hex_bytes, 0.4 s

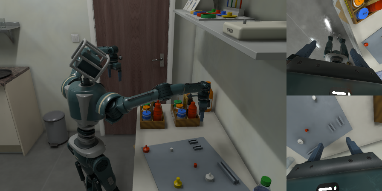R 371 726 1284, 1 100 1, 15 -1 99, 74. L -219 567 1599, 0 100 0, 71 0 -71, 110. Base. Camera 982, 0 41 91, 100 1 0

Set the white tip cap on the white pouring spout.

8187F489C7FF80081D5408008008008008008000007F47F8800
